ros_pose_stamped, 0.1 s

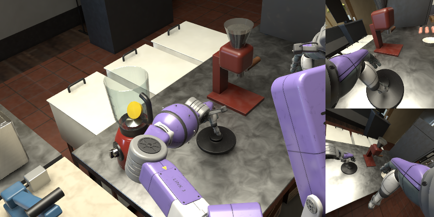R 482 -50 409, 0 0 -100, 100 0 0, 96, tips 15 -12 123, 21 106 124, 4 106 125, -13 107 122. L 690 144 95, 9 -36 -93, -100 -2 -8, 66, tips 15 -7 125, 21 -87 126, 4 -87 125, -12 -88 122. Camera -298 280 977, 78 4 -62, -2 -100 -9
right_pose: {position: {x: 0.4819, y: -0.0499, z: 0.4091}, orientation: {x: 0.707, y: 0.707, z: 0.000, w: 0.001}}
right_gripper: {position: 0.0960}
right_thumb: {thumb_x: 0.0149, thumb_y: -0.0120, thumb_z: 0.1231}
right_index: {index_x: 0.0211, index_y: 0.1056, index_z: 0.1242}
right_middle: {middle_x: 0.0039, middle_y: 0.1063, middle_z: 0.1253}
right_ring: {ring_x: -0.0126, ring_y: 0.1067, ring_z: 0.1216}
left_pose: {position: {x: 0.6895, y: 0.1443, z: 0.0951}, orientation: {x: 0.698, y: -0.692, z: 0.159, w: 0.099}}
left_gripper: {position: 0.0656}
left_thumb: {thumb_x: 0.0148, thumb_y: -0.0065, thumb_z: 0.1246}
left_index: {index_x: 0.0213, index_y: -0.0871, index_z: 0.1256}
left_middle: {middle_x: 0.0041, middle_y: -0.0871, middle_z: 0.1251}
left_ring: {ring_x: -0.0121, ring_y: -0.0880, ring_z: 0.1219}

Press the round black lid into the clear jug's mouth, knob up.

right_pose: {position: {x: 0.4819, y: -0.0500, z: 0.4090}, orientation: {x: 0.707, y: 0.707, z: 0.000, w: 0.000}}
left_pose: {position: {x: 0.6902, y: 0.1409, z: 0.0785}, orientation: {x: 0.696, y: -0.693, z: 0.161, w: 0.097}}
left_thumb: {thumb_x: 0.0148, thumb_y: -0.0062, thumb_z: 0.1246}
left_index: {index_x: 0.0213, index_y: -0.0872, index_z: 0.1256}
left_middle: {middle_x: 0.0042, middle_y: -0.0872, middle_z: 0.1251}
left_ring: {ring_x: -0.0121, ring_y: -0.0882, ring_z: 0.1219}
